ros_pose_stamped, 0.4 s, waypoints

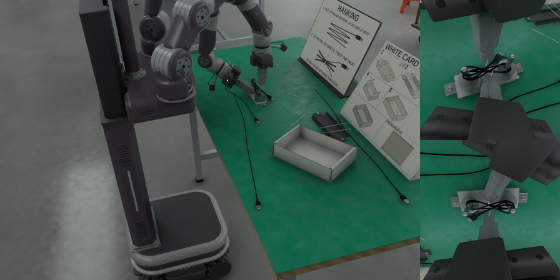R 448 40 69, 0 0 -100, -12 99 0, 0. L 398 46 34, 71 -32 -62, -45 -89 -6, 0. Base. Camera -91 -1401 838, 17 81 -56, 97 -25 -7
right_pose: {position: {x: 0.4478, y: 0.0397, z: 0.0687}, orientation: {x: -0.058, y: 0.998, z: 0.002, w: 0.000}}
right_gripper: {position: 0.0000}
left_pose: {position: {x: 0.3979, y: 0.0461, z: 0.0340}, orientation: {x: 0.872, y: -0.222, z: 0.429, w: 0.077}}
left_gripper: {position: 0.0000}
base: {forward: 0.0000, left: 0.0000, turn_left: 0.000}

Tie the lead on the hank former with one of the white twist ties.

right_pose: {position: {x: 0.4334, y: 0.0322, z: 0.0677}, orientation: {x: -0.058, y: 0.998, z: 0.001, w: -0.002}}
left_pose: {position: {x: 0.4010, y: 0.0464, z: 0.0339}, orientation: {x: 0.884, y: -0.159, z: 0.426, w: 0.110}}
